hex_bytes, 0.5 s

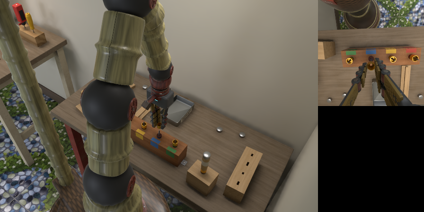R 11 899 779, 0 100 0, -82 0 58, 21. Camera 1871, 1 72 70, 100 -1 0

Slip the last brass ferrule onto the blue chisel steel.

802804925800800800FFF
